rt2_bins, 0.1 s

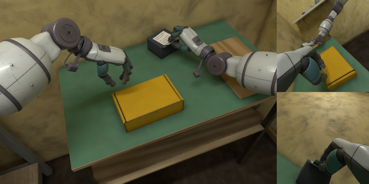R 970 -107 98, 78 40 -48, 44 20 88, 1, tips 22 42 154, 30 61 153, 6 66 153. L 723 172 167, 0 -1 -100, -17 99 -1, 19, tips 21 -38 153, 30 -78 154, 6 -78 154. Base. Camera 198 147 710, 64 -5 -77, -20 -97 -10

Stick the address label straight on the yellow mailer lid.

0 124 126 138 128 128 128 255 128 129 128 128 128 128 128 128 128 128 128 128 128 128 128 213 128 128 128 128 128 128 128 128 128 128 128 128
